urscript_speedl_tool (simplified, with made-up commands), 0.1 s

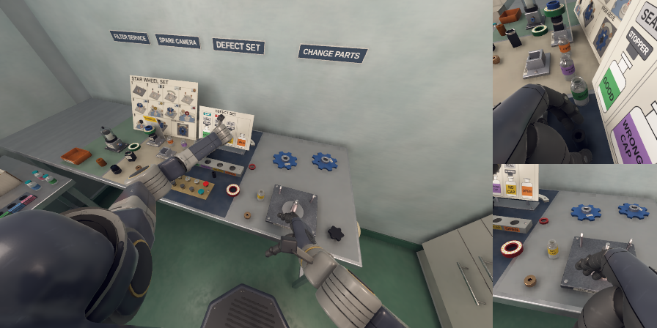R 86 490 180, -51 82 24, 43 0 90, 96, tips 15 -12 123, 21 106 124, 4 106 125, -13 107 122, -28 104 102. L -196 569 635, 5 90 43, 99 0 -12, 32, tips 15 -23 125, 24 -71 126, 6 -71 125, -10 -40 67, -21 -39 59. Base. Camera 1476, 0 73 68, 100 0 0

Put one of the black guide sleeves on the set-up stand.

right: speedl(in_tool([0.000, 0.000, 0.000, 0.00, 0.00, 0.00]), a=5)
right: rq_move(0)
right: set_thumb([0.000, 0.000, 0.000])
right: set_index([0.000, 0.000, 0.000])
right: set_middle([0.000, 0.000, 0.000])
right: set_ring([0.000, 0.000, 0.000])
right: set_little([0.000, 0.000, 0.000])
left: speedl(in_tool([-0.003, -0.002, 0.005, 0.00, 0.00, 0.00]), a=5)
left: rq_move(168)
left: set_thumb([0.000, 0.000, 0.000])
left: set_index([0.000, 0.000, 0.000])
left: set_middle([0.000, 0.000, 0.000])
left: set_ring([0.000, 0.000, 0.000])
left: set_little([0.000, 0.000, 0.000])
set_base([0.000, 0.000, 0.00])
